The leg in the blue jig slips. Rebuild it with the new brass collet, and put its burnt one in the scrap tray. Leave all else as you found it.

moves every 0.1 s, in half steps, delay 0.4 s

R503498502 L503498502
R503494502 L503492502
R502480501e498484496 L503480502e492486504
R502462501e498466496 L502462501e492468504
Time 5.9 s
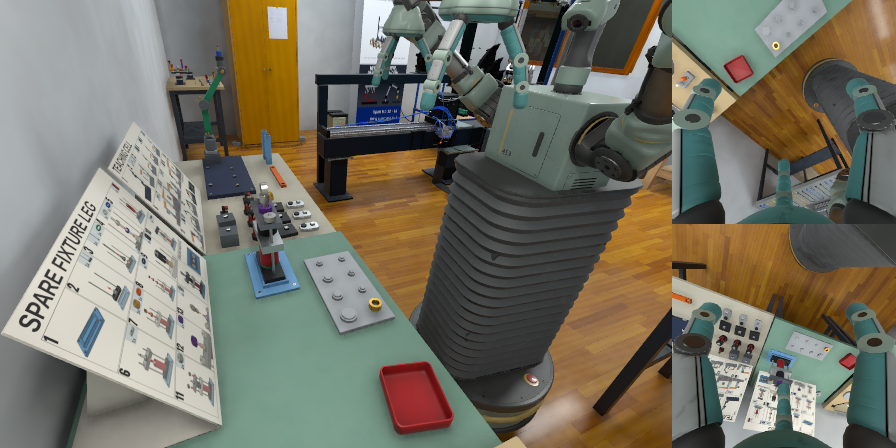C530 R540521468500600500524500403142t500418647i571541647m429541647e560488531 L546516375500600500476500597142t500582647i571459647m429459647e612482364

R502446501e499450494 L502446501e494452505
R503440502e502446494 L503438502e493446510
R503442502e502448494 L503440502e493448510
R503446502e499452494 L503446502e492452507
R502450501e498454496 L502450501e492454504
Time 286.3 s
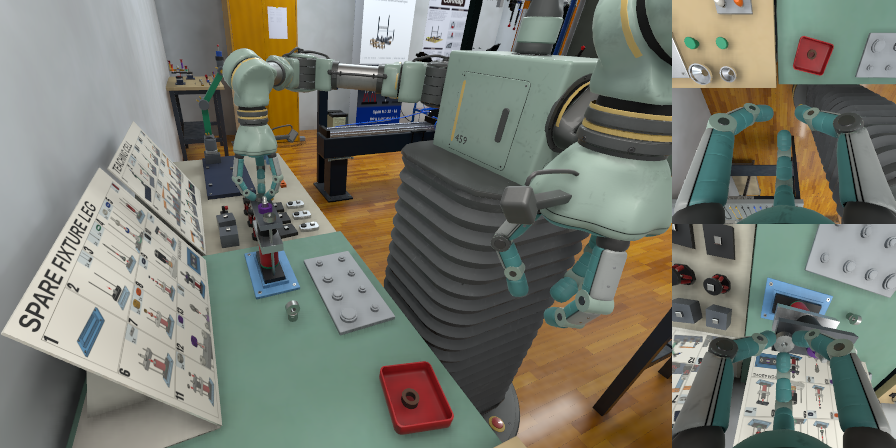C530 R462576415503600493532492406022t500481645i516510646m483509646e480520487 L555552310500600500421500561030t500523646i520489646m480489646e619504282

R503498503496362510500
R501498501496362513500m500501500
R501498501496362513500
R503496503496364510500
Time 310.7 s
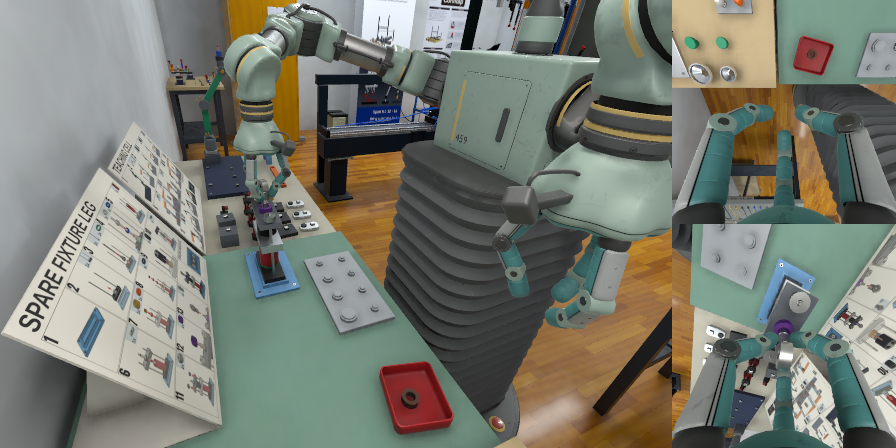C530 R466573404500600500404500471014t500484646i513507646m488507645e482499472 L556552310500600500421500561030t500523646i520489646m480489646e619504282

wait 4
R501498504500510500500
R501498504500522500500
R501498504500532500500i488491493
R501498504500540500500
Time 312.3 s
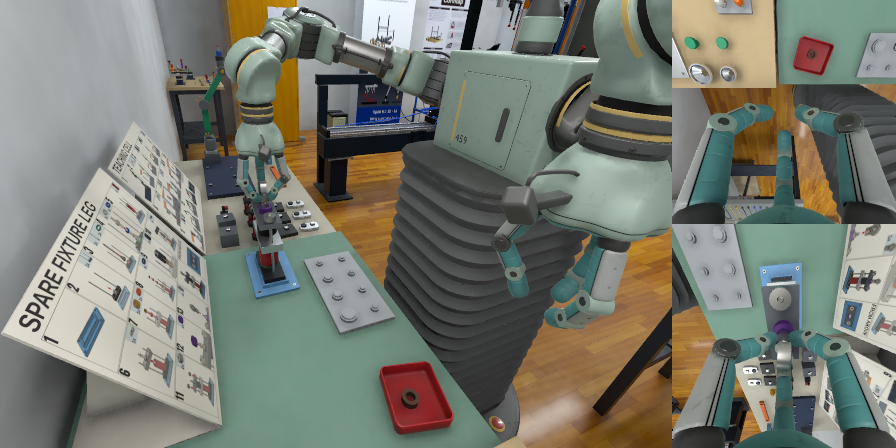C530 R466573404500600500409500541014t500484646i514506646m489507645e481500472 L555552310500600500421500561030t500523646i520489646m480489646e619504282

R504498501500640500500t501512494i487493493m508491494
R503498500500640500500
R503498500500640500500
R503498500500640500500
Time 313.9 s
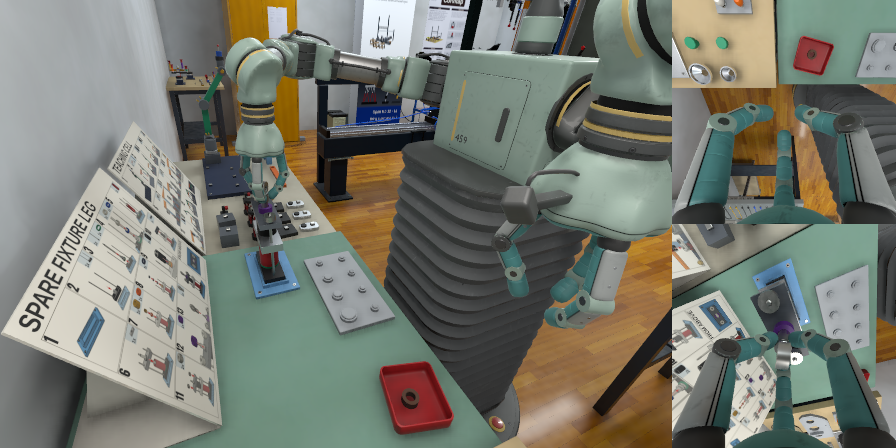C530 R466573403500600500574500432014t500484646i513506646m488506645e479513473 L555552310500600500421500561030t500523646i520489646m480489646e619504282

R500498506500592500500
hold
R501498504
hold
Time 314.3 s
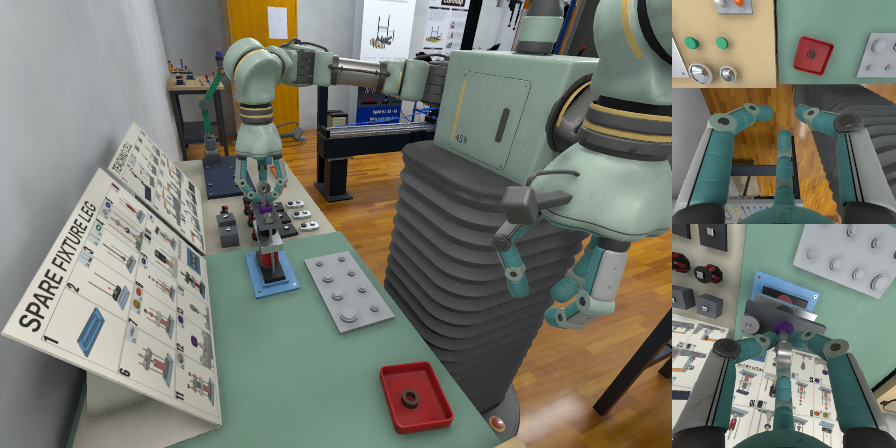C530 R466573403500600500497500400014t500484646i513507646m488506645e478518473 L555552310500600500421500561030t500523646i520489646m480489646e619504282

hold
R503496506499484501500t500506497i494496497m504495497
R504496504499464501500t500499500i499500500m501500500
R503496506500426500500t500498500i501501500m499501500
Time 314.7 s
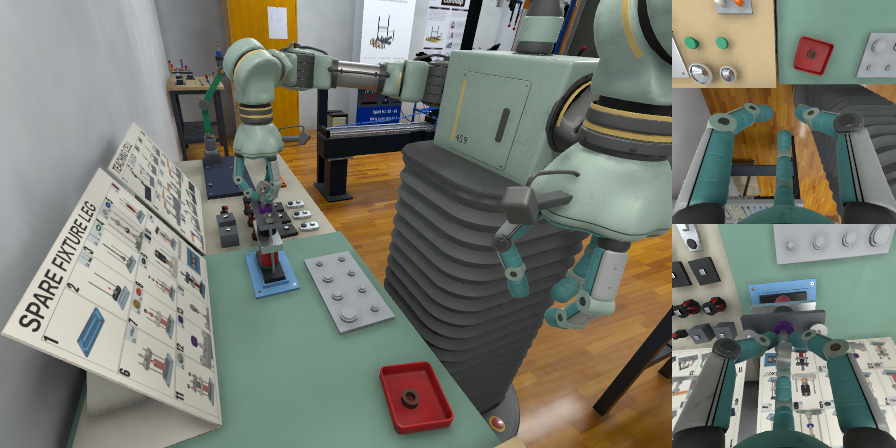C530 R466573403500600500477500403014t500484646i513507646m488506645e478519473 L555552310500600500421500561030t500523646i520489646m480489646e619504282

R503496506501394501500t500497500i502500500m498501500
R503496503501372501500t500497500i503500500m497502500
R503496503500364500500t500496500i505502499m495503500
R501498501500364500500t500496501i505503500m495503501
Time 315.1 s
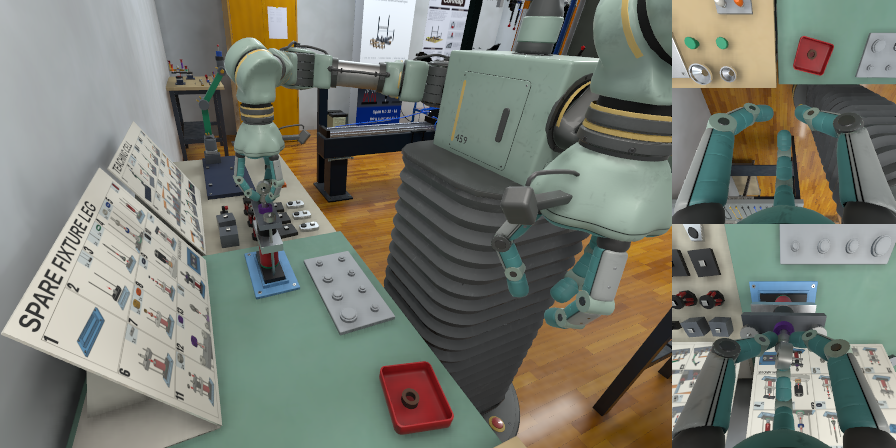C530 R466573404500600499497499400017t500482646i514509646m486507646e478518474 L555552310500600500421500562030t500523646i520489646m480489646e619504282

R501498501500364500500m496503501
R501498501500364500500
R503496503500364500500t500499500
R503498503500364500500
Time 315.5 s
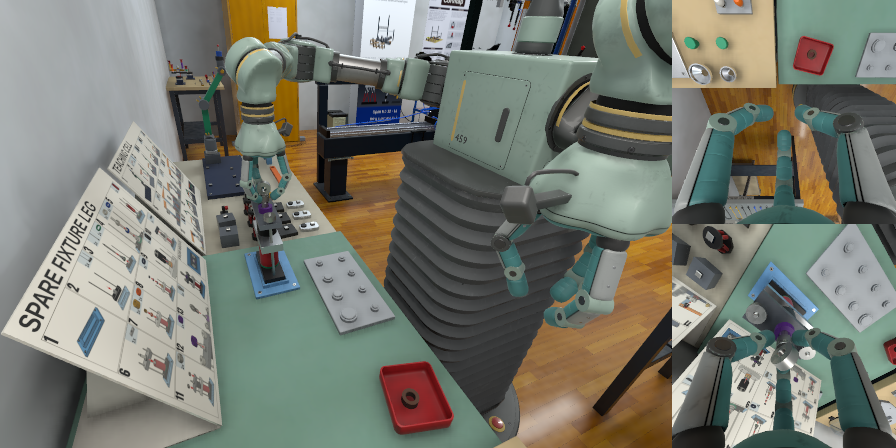C530 R466573404500600500571500430027t500478646i519510646m482510646e479513474 L555552310500600500421500562030t500523646i520489646m480489646e619504282

R501498504499364501500
R500498503499362501500
R500496503500364500500
R503498503501364501500
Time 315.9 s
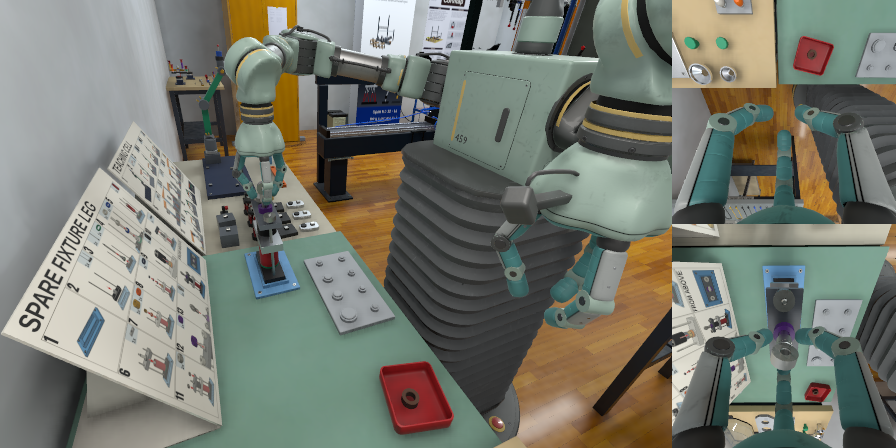C530 R466573404500600500600500507031t500476647i521511646m480512646e479509473 L555552310500600500421500561030t500523646i520489646m480489646e619504282

R503498503501364501500
R503496503500364500500
R500498503500364500500
R500496503500364500500
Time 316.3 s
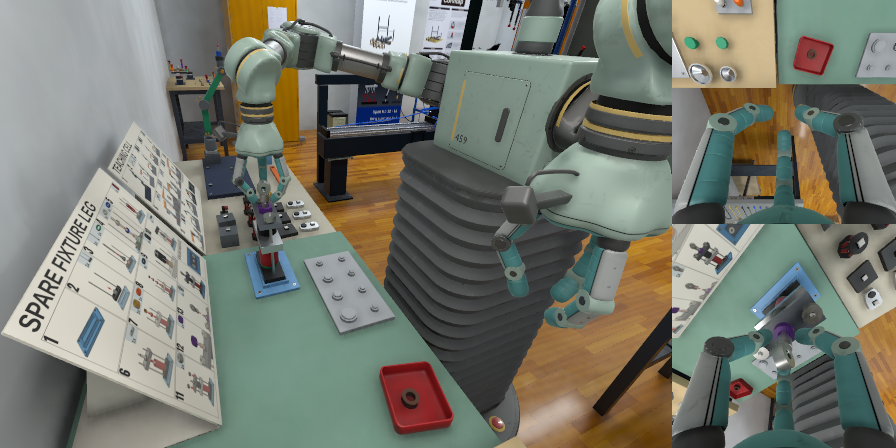C530 R466573404500600500561500579031t500476647i521511646m480512646e480505473 L555552310500600500421500561030t500523646i520489646m480489646e619504282

R500498503500362500500
R503498503500362500500
R503498503500364500500
R503496503500364500500
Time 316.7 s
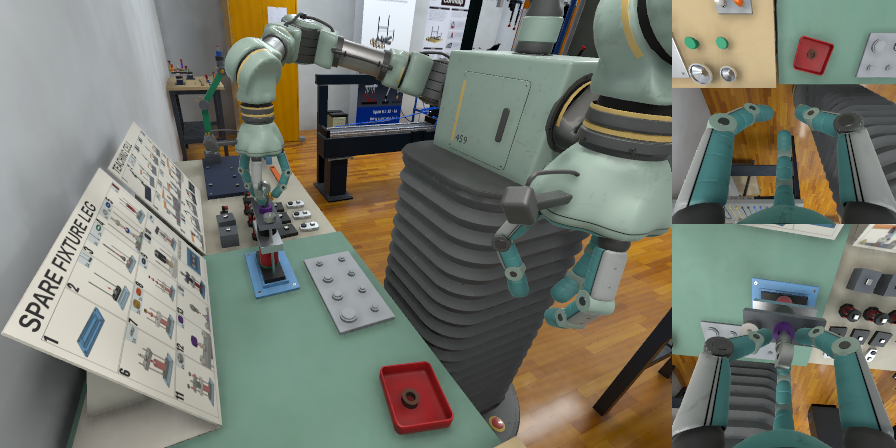C530 R466573404500600500480500598031t500476647i521511646m480512646e481502472 L555552310500600500421500561030t500523646i520489646m480489646e619504282

R503498503500364500500
R500498503500364500500
R500498503500364500500
R500496503500364500500
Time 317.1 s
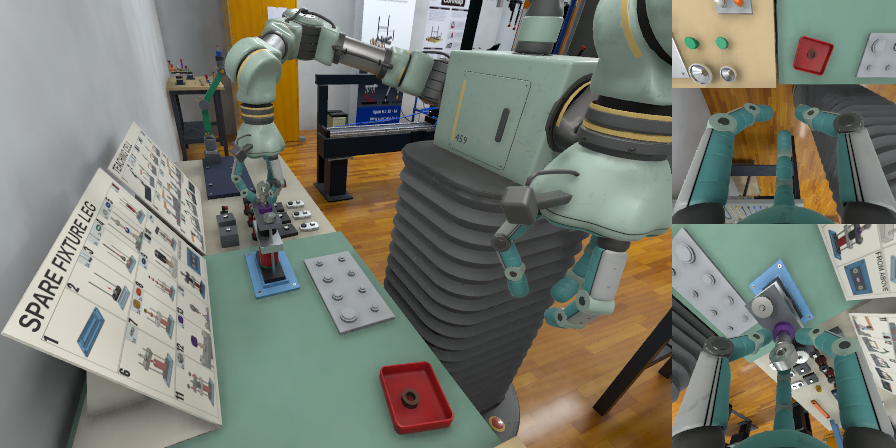C530 R466573404500600500413500550031t500476647i521511646m480512646e481500472 L555552310500600500421500561030t500523646i520489646m480489646e619504282

R503498503500370500500
R503498503500410500500
R503498503500456500500
hold
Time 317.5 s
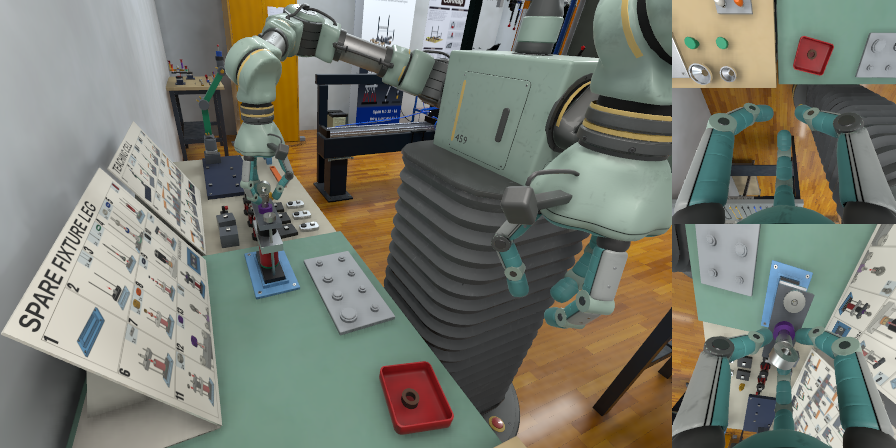C530 R466573404500600500405500467031t500476647i521511646m480512646e482498471 L555552310500600500421500561030t500523646i520489646m480489646e619504282

hold
hold
Rt500508500i493497500m507496500
Rt500502499i498499499m502499499
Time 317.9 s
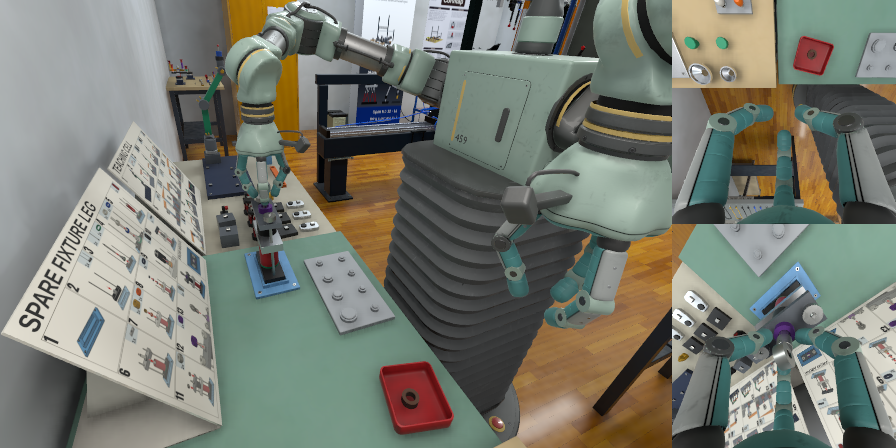C530 R466573404500600500426500433031t500476647i521511646m480512646e482497471 L555552310500600500421500561030t500523646i520489646m480489646e619504282

Rt500506498i492496497m508496497
Rt500505500i496498500m504498500
Rt500503501i498499501m502499501
Rt500498501i502501501m499501501
Rt500502498i495497497m505497497
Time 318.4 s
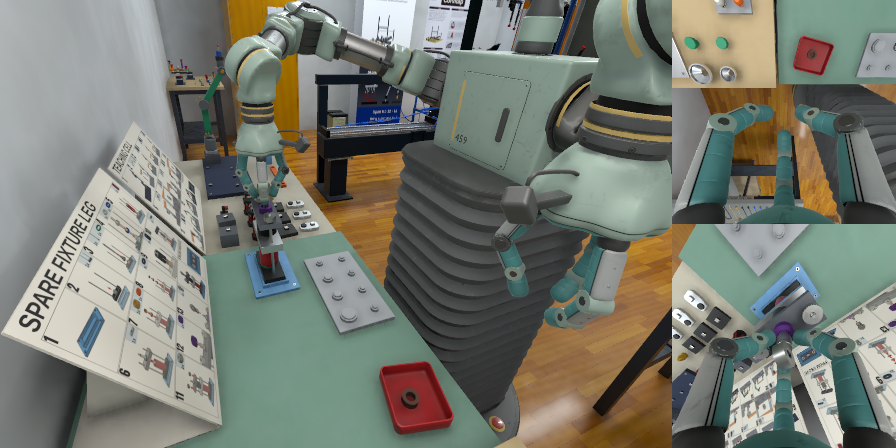C530 R466573404500600500425500433023t500480646i517510646m483510646e482497471 L555552310500600500421500561030t500523646i520489646m480489646e619504282

Rt500507496i490494494m510494494
Rt500510495i487493493m513493493
hold
R501496504500526500500i489494494m511494494
R501496504500572500500
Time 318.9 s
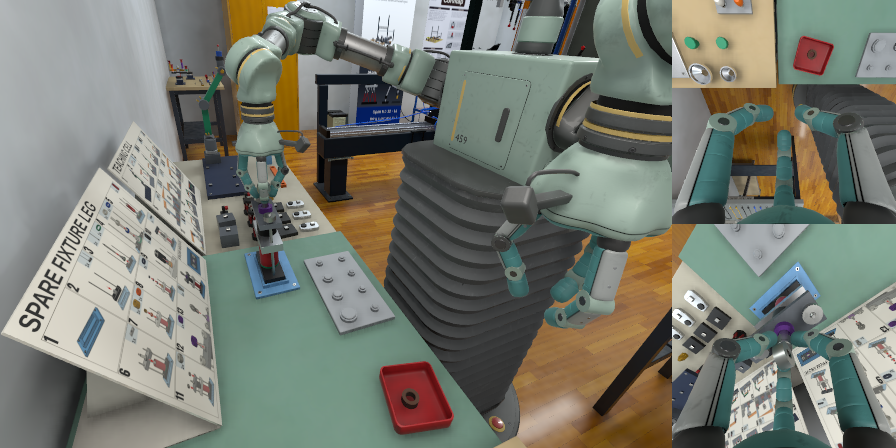C530 R466573404500600500425500433016t500483646i514508645m486508646e482497471 L555552310500600500421500561030t500523646i520489646m480489646e619504282

R500496503500614500500
R501496501500634500500
R501496501500638500500
R503496503499640501500
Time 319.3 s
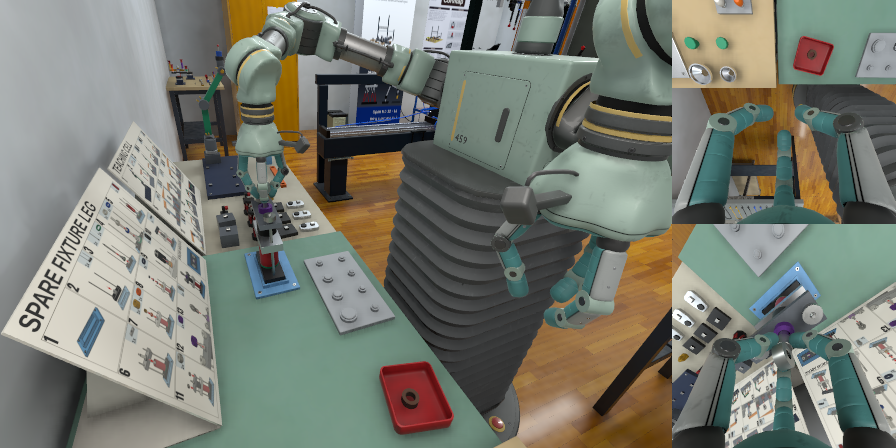C530 R466573404500600500420500440014t500485645i513508645m487508645e482498471 L555552310500600500421500561030t500523646i520489646m480489646e619504282

R501496504499640501500
R503496503499640501500
R503496503500640500500
R503496503499640499500
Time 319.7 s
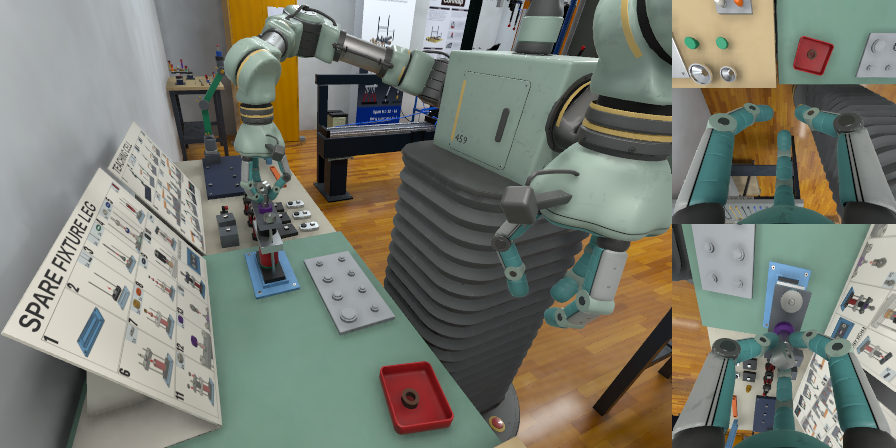C530 R466573404500600500401500517014t500484645i514507645m488508645e481499471 L555552310500600500421500562030t500523646i520489646m480489646e619504282

R501496501499640499500
R501496501500640500500
R503496503500640500500i488495494m510492494
R501496504500640500500
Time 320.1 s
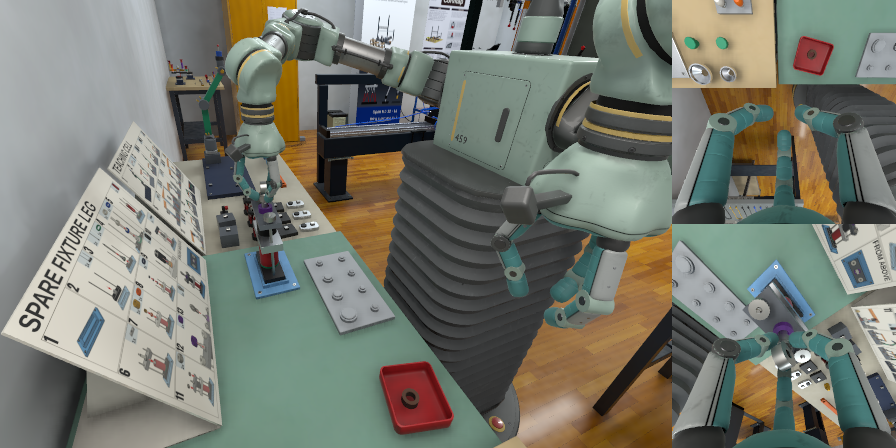C530 R466573404500600500450500586014t500484645i514507645m488508645e481502472 L555552310500600500421500561030t500523646i520489646m480489646e619504282

R501496504499640501500
R500496503500640500500
R501496501500640500500e494530497
R501496501500642500500
